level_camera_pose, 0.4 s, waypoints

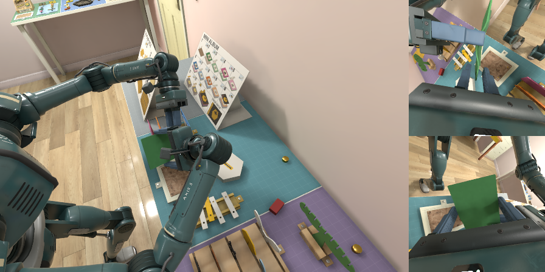R -157 504 401, -73 51 45, -19 -79 58, 91. L -130 505 468, 6 73 -68, -69 53 50, 26. Base. Camera 711, -5 75 66, 100 7 0
R461626350427551545481421558091 L467626367506573432431553550026 B500500500

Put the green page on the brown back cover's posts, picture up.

L467627366506573432431552550000 B501500500
